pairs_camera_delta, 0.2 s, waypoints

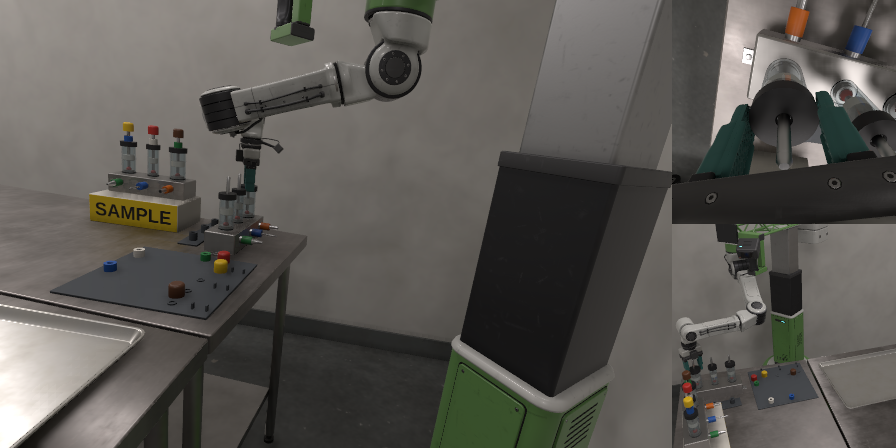R -286 -125 1204, -12 96 25, 30 27 -91, 56. Base. Camera 373, 12 -96 -24

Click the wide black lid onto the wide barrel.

position x=+0 y=-3 z=-1 rotation rx=-0.1 ry=+0.0 rz=+0.0 grip=+10 | base forward=+0 left=+0 turn_left=+0.0
